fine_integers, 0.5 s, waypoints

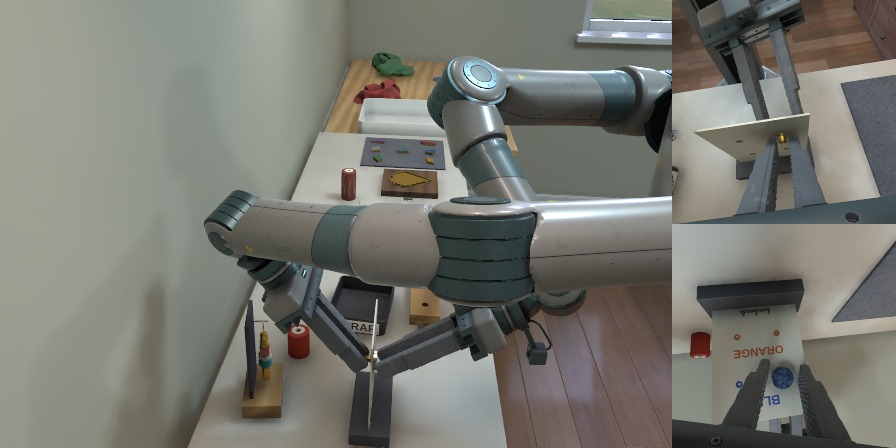R 561 235 125, 87 12 -48, 1 97 26, 36. L 602 234 130, -62 0 -79, 1 100 -1, 15. Base. Camera 557 960 722, 9 -88 -46, -99 -11 1
56078,23524,12532,1685,20762,2707,3635,60246,23431,13029,-126,-24745,50,1483,0,0,0

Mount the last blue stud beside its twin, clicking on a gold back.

53500,11397,11615,1689,22787,3254,3635,63630,17459,16918,-2235,-27303,-428,1483,-2,10,5
